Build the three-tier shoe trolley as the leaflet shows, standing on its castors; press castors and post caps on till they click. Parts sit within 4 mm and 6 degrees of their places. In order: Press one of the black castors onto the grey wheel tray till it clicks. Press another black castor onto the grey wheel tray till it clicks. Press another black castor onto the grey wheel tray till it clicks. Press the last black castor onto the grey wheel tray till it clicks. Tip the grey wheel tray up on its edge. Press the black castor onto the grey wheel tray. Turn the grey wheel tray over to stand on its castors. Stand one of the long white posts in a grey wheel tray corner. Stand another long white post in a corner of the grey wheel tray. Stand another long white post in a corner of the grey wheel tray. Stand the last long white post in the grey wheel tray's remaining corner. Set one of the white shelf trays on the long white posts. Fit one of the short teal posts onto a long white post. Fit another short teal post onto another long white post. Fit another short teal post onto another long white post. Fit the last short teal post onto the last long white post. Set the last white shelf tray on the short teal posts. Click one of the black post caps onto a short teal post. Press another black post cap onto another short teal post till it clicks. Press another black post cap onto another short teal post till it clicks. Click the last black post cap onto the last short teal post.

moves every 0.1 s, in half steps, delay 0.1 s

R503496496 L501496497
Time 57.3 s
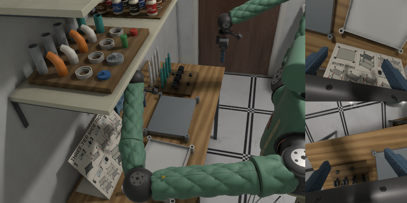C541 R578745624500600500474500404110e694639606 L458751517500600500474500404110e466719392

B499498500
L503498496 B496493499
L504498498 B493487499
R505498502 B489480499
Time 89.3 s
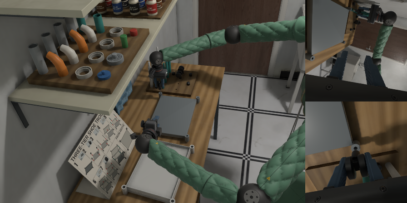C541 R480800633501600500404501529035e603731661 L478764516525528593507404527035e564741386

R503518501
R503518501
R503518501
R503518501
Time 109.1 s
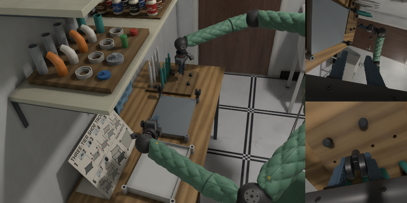C541 R519801669500600500448500414035e643725694 L478764517525528593507404527035e564742387

R500494384500532500500e456522468
R500494384500532500500e452524465
R499494383500532500500e450526462
R499496383498532501500e448528459
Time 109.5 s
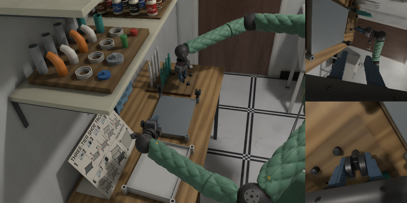C541 R519801645500600500430500429035e637728690 L478764517525528593507404527035e564741386

R497494384498532501500e446526455
R499494387500532500500e448526454
R499494383500532500500e444532447
R499494387500532500500e445530446
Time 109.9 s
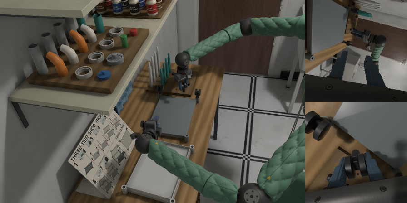C541 R518800620500600500415500447035e628732683 L478764516525528593507404527035e564742386

R498496385498532501500e443528443
R500496384498532501500e444528440
R501494386498532501500e444528436
R500494384500532500500e444528431
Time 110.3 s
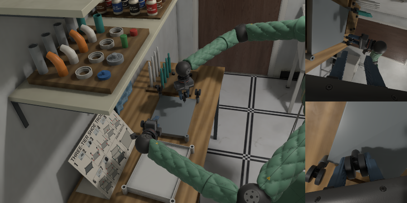C541 R517800596500600500405500468035e618738673 L478764516525528593507404527035e564742386

R498494385500532500500e443528427
R499494387500532500500e447530425
R499494387500532500500e447526422
R501496386498530501500e449528416
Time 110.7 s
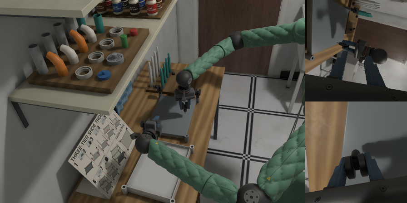C541 R516799572500600500400500492035e608743659 L478764516525528593507404527035e564742387

R501494386498530501500e451528413
R501494386500532500500e452526410
R499494399500530500500e457520414
R500494412498524501500e465516423
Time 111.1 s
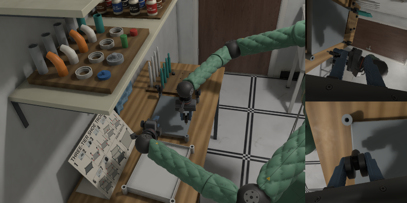C541 R516799547500600500401500515035e599748643 L478764516525528593507404527035e564742387

R500494437498518501500
R501496462501510502500
R503496485501506502500
hold
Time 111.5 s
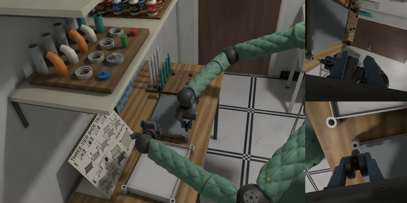C541 R515798533500600500404500528035e594750633 L478764516525528593507404527035e564741387

hold
hold
R503502501
R501510502499500498500
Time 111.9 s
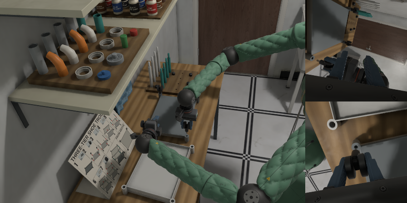C541 R515798533499600500404499529035e594751632 L478764516525528593507404527035e564741387

R501516502
R501520502
R503520501
R503518501
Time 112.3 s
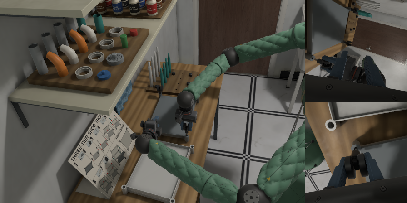C541 R515802533500600500404500529035e594752631 L478764516525528593507404527035e564741387

R503516501
R503518501
R503520501
R503520501
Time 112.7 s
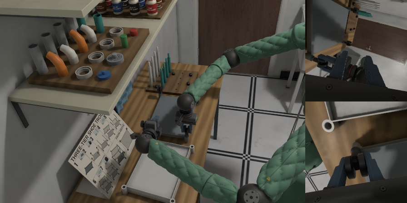C541 R515806533500600500404500529035e595754631 L478764516525528593507404527035e564741387

R503520501e497504490
R503520501
R503522501
R503526501
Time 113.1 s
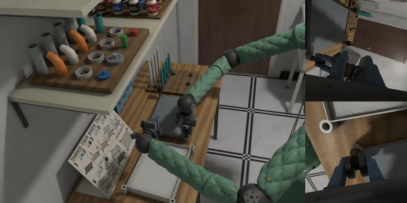C541 R515808533500600500404500529035e595754631 L478763516525528593507404527035e564742387

hold
R503524501
R503512501
R504500502
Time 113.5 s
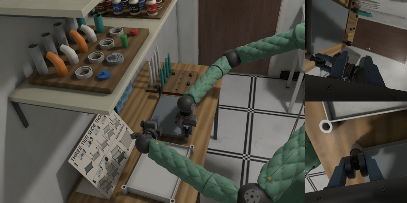C541 R515808533500600500404500529035e595755630 L478764516525528593507404527035e564742387

R503498501
hold
hold
hold
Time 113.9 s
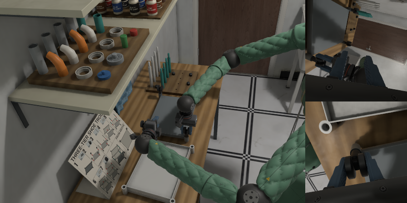C541 R515808532500600500404500529035e595755631 L477764516525528593507404527035e564742387

R506492503498498501500
R507484505496498500500
R510468508490498503500 L505496509503500498500
R514452513484496505500 L508494518508500498500
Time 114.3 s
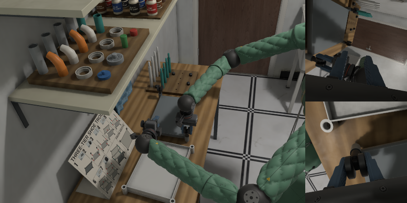C541 R515808533500600499404500529035e596755632 L478764516525528593507404527035e564742387

R518434519478496506500e522494542 L515494533517500497500
R520418526472496507500e529494553 L520490546525500495500
R519406533468496509500e536496558 L523490559530500492500
R519404537466496509500e540502557 L523488563533500490500
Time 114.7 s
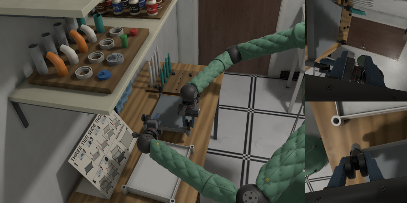C541 R518796536496599485404500527035e601754642 L480763522526517595505401517035e565747390

R514402540466498509500e544502555 L524488565536500490500
R513402546464500509500e548504555 L527492566538498489500
R513404550462500510500e553506555 L524488565538498490500
R515408554462500511500 L525488562536500491500
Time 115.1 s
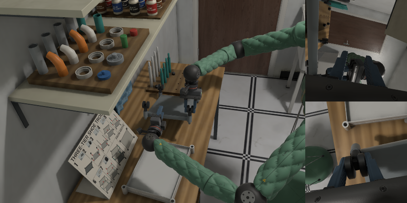C541 R521776545490592462403500525035e612754655 L484761535526492596498400492035e567761400

R516412560461500509500 L526488564537500492500
R518416563461500509500 L526488564536500491500
R519422568459500510500 L524488565536500491500
R519426568459498510500 L524486565533498493500
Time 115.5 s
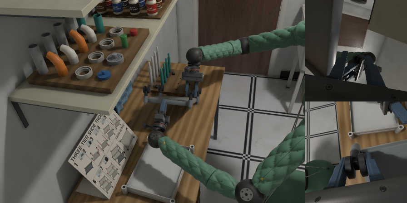C541 R524759556484578439403500526035e625756667 L489759548524466591491406467035e571776415

R516442567464500510500 L523484563525498492500
R514452556468500509500 L522482557518500494500
R511466540478500506500 L517484546510500497500
R507478524486500504500 L512488528504500500500
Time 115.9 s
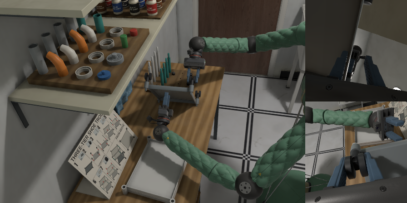C541 R527746570479559422403500525035e639761674 L493756561522448583487414450035e575786430

R503488510494500501500 L506492510
R503494501 L503496501
hold
hold
